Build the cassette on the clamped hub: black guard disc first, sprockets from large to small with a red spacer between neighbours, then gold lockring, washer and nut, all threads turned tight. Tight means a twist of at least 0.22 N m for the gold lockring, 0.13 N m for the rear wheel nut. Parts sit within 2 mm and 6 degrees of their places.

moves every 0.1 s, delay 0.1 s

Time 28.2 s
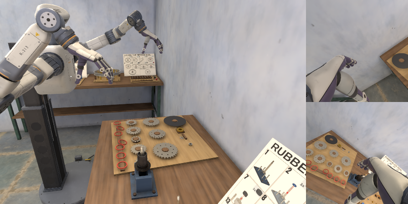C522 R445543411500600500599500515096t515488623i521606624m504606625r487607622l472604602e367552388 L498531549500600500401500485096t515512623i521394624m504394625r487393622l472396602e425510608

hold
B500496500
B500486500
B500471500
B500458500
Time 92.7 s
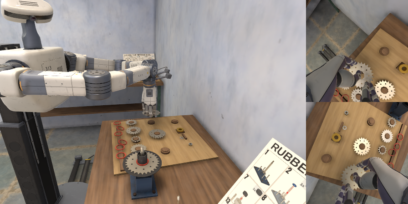C522 R500598489506574567498567426033t523557617i521602626m504608624r488604621l472602603e448546410 L500598496502574432498432426034t524443617i521397625m504392625r488396622l472398603e441558569

R500470465501499500500e500484466 L499470463e518490476
R500478456e498490459 L500477454e521490469
R500483451e495493454 L501483449
R500486450e493494455 L500486448499499500500
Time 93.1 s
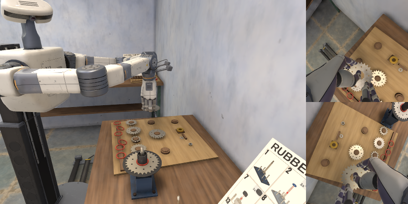C522 R499587478505574567499568426033t523557617i521602626m504608624r488604621l472602603e448540398 L499587484502574433499433426034t524443617i521397625m504392625r488396622l472398603e448553560

R500487451501499501500 L499486449
R500487451 L499486449500499500500
R500487451501499500500 L500487449500499500500
R499488450501499500500 L500488449
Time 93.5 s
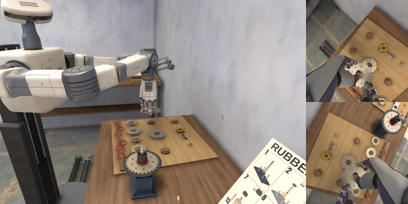C522 R499582458504573568499568427033t523557617i521602626m504608624r488604621l472602603e444538382 L499582464503574433500433426034t524443617i521397625m504391625r488396622l472398603e455550544

R499487450 L500488449499499500500
R500487450501499500500e483494465 L499487448e507481455
R500487450 L499487449500499500500
R499488451501499500500 L500487450
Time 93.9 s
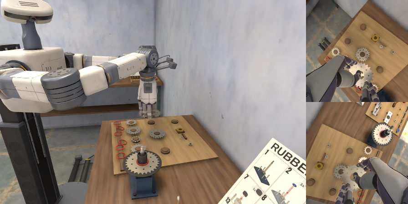C522 R499577438504573568500568427033t523557617i521602626m504609624r488604621l472602603e438537367 L498577444503574433501433426034t524443617i521397625m504391625r488396622l472398603e458546526

R499488451 L500488450e499481451
R500488451 L500488450499499500500e496475452
R500489457500499500500 L499489456e493474459
R499491465 L499491464e491476467
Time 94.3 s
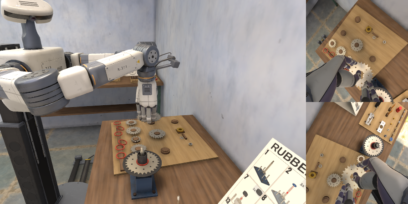C522 R498572418503573569500569427033t523557617i521602626m504609624r488604621l472602603e430535356 L498572424504575434501434425034t524443617i521397625m504391625r488396622l472398603e458537507

R499495481 L500494480e494484480
R500498494 L501497493
R500500501
hold
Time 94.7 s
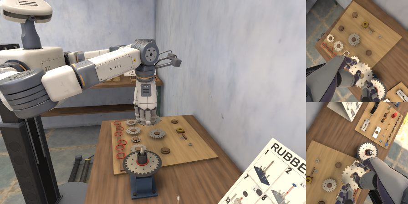C522 R497570408503573568501568427033t523557617i521602626m504609624r488604621l472602603e427534352 L497569415504575434501434425034t524443617i521397625m504391625r488396622l472398603e455530497

hold
hold
B501495496
B504483483
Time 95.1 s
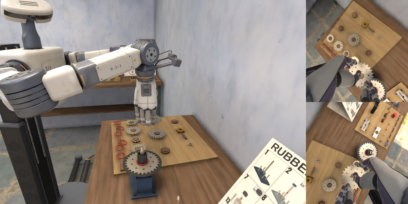C522 R497570408502573568501568427033t523557617i521602626m504609624r488604621l472602603e427534352 L497569415504575433501433425034t524443617i521397625m504391625r488396622l472398603e455530498

B508469469
B511462461
B511464463
B507477476
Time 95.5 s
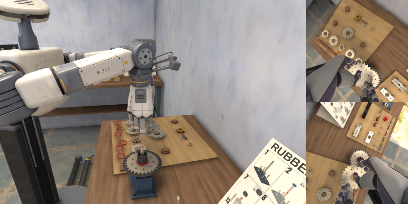C522 R494569386508573568495568427033t523557617i521601626m504609624r488604621l472602603e420534335 L495569393499574433496433426034t524443617i521397625m504391625r488396622l472398603e459530478

hold
hold
hold
hold
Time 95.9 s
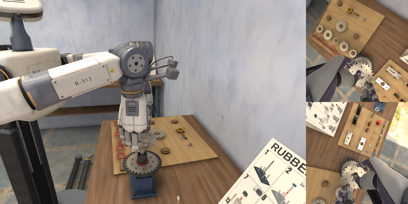C522 R492570373511573568492568428033t523557617i521601626m504609624r488604621l472602603e415534326 L493569380496575434493434426034t524443617i521397625m504392625r488396622l472398603e461530467

hold
hold
hold
hold
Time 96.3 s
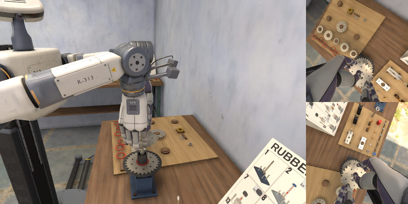C522 R492570373511573568492569428033t523557617i521601626m504609624r488604621l472602603e415534326 L493570380496575434493434426034t524443617i521397625m504392625r488396622l472398603e461530468

hold
R500500500501500500500
hold
R500500500500500500500 L500500500500500500500
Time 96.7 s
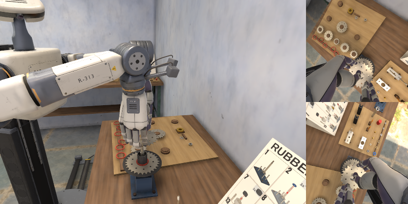C522 R492570374511573568492568427033t523557617i521601626m504609624r488604621l472602603e415534326 L493569381496574433493433426034t524443617i521397625m504391625r488396622l472398603e461530468

R500500501
R500502501 L500502501
R500512499 L500512499e501502501
R500523498 L500523497e501504502
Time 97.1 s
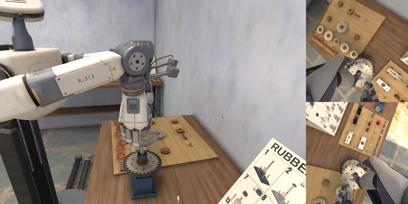C522 R492570374510573567492568427033t523557617i521601626m504608624r488604621l472602603e415534326 L493570381496575434493433426034t524443617i521397625m504392625r488396622l472398603e461530468

R500528498 L500528497e501507503
R500526499 L500526498
R500521500 L500521499
R500514500 L500514499
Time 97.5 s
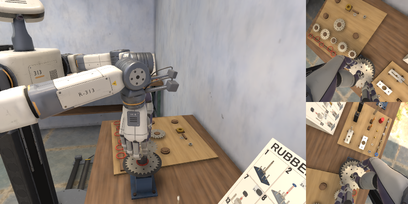C522 R492579373510573567492568427033t523557617i521601626m504608624r488604621l472602603e415539325 L493579380496575434493434426034t524443617i521397625m504392625r488396622l472398603e461533469

R500508500 L499508500
hold
hold
hold
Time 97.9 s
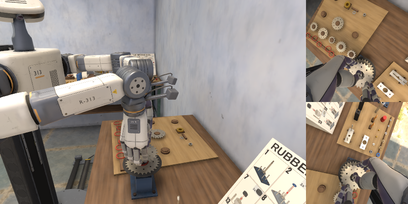C522 R492583373510573567492568427033t523557617i521601626m504608624r488604621l472602603e414541325 L493583380496575434493433426034t524443617i521397625m504392625r488396622l472398603e462535469

R499502502500501500500 L500503500
R499504503 L500505501499501500500
R500505502 L500506501
R501504502500500500500
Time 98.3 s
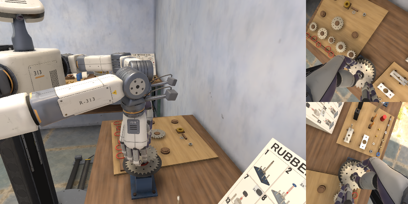C522 R492584374511573567492568427033t523557617i521601626m504608624r488604621l472602603e414541325 L493584381496574433492433426034t524443617i521397625m504392625r488396622l472398603e462536469

L500502500
R499501501
R499501500500500500500
L500501499
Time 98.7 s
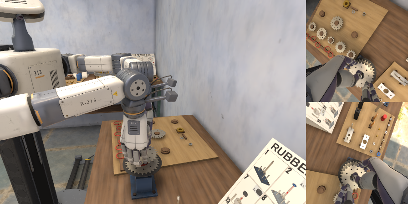C522 R492585374511574567492568427033t523557617i521601626m504608624r488604621l472602603e414542325 L493585381496574433492433426034t524443617i521397625m504392625r488396622l472398603e462536470

hold
hold
hold
R500503501 L500502500
R500505501 L500505500
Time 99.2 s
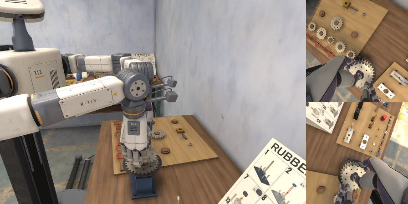C522 R492586374511574567492568427033t523557617i521601626m504608624r488604621l472602603e414542325 L493585381496574433492433426034t524443617i521397625m504392625r488396622l472398603e462537470

R500509501 L500509500
R500510500 L500511500
R500511500 L500511500
R500511500 L500510499
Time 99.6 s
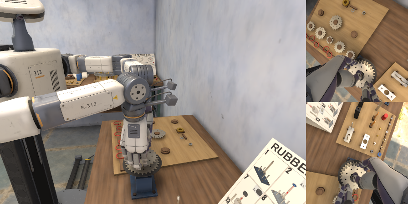C522 R492589374511574567492568427033t523557617i521601626m504608624r488604621l472602603e414543325 L493588381496574433492433426034t524443617i521397625m504392625r488396622l472398603e462538470

R500509500 L500508499
R500506500 L500506500
R500503498 L500503502
R499501496 L500501505
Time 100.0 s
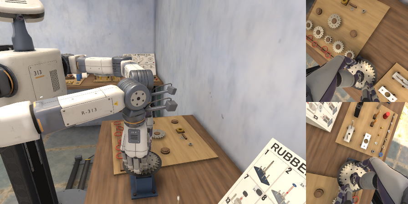C522 R492592374511574567492568427033t523557617i521601626m504608624r488604621l472602603e414545325 L493592381496574433492433426034t524443617i521397625m504392625r488396622l472398603e462540470

R499500493 L500500508
R499499491 L500499509m500502500
R500494492e497493497 L501493508
R500486494 L501486506
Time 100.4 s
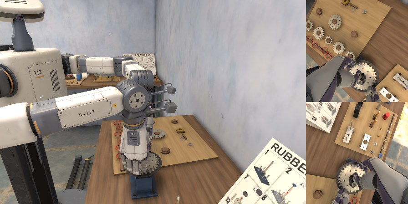C522 R492592371511574567492568427031t523557617i521601626m504604625r488604621l472602603e413545324 L493592383496574433492433426032t524443617i521397625m504396626r488396622l472398603e463541473

R500474496 L501475504
R499467497 L500467503e499479502
R499460498 L500461502
R500461499 L500461502
